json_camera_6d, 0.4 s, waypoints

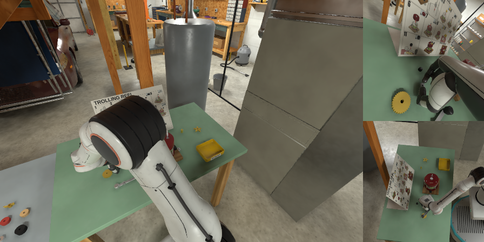R -312 238 838, 2 75 67, 36 -63 69, 6, tips 24 46 155, 26 83 157, 9 64 90, -14 61 81, -31 59 74. Base. Camera 721, 0 -77 -63
{"arm": {"position": [-0.312, 0.238, 0.838], "rotation": [-0.934, -0.226, 0.275, 0.356, -0.627, 0.693], "gripper": 0.006, "thumb": [0.024, 0.046, 0.155], "index": [0.026, 0.083, 0.157], "middle": [0.009, 0.064, 0.090], "ring": [-0.014, 0.061, 0.081], "little": [-0.031, 0.059, 0.074]}, "base": [0.000, 0.000, 0.000]}

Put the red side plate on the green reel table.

{"arm": {"position": [-0.312, 0.211, 0.816], "rotation": [-0.934, -0.227, 0.275, 0.356, -0.627, 0.692], "gripper": 0.010, "thumb": [0.024, 0.045, 0.155], "index": [0.024, 0.089, 0.156], "middle": [0.009, 0.062, 0.102], "ring": [-0.014, 0.059, 0.090], "little": [-0.031, 0.057, 0.080]}, "base": [0.000, 0.000, 0.000]}
